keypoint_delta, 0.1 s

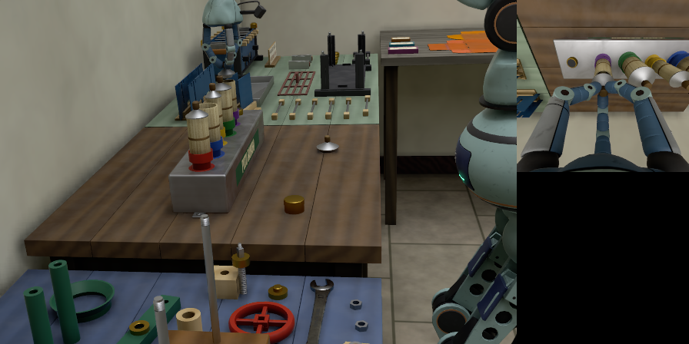R -97 315 1585, 0 100 0, -63 0 -78, 8, tips 0 -11 146, 10 6 146, -11 6 146. Base. Camera 1352, -2 35 94, 100 6 0

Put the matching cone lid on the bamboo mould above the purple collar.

R500511500495500494505500506t500513493i484491490m517490490
